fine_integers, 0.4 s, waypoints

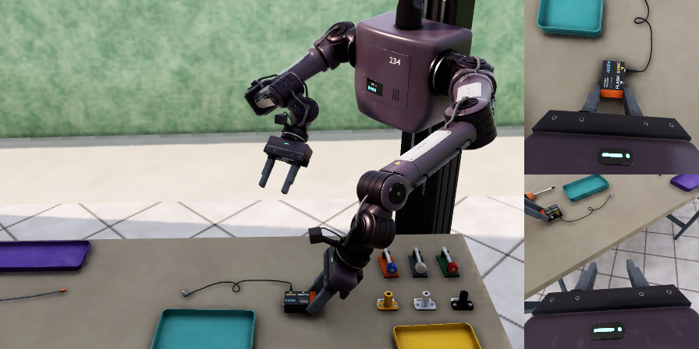R 567 33 85, 72 26 -65, 34 -94 0, 54. L 724 352 21, 39 -36 -85, -68 -73 0, 39. Camera 1340 1027 850, -52 -69 -50, -79 62 -4
56657,3329,8509,-26829,-4784,-12464,5427,72443,35227,2139,26455,-10385,7555,3928

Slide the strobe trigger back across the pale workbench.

56605,3357,8550,-26801,-4796,-12529,5427,72395,35143,2103,26508,-10246,7582,5628
